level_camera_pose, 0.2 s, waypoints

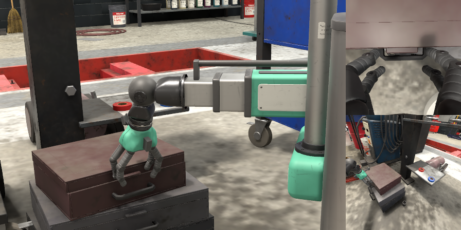R -116 501 1191, -15 96 23, 84 0 55, 78, tips 19 -47 147, 18 47 147, -18 44 147, -18 -44 147. Camera 827, -1 28 96, 100 3 0
R471625548485596523584500555078t500500500i500500500m500500500r500500500

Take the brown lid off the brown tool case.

R471625548485596522584500555077t500501499i500499499m500502500r500498500
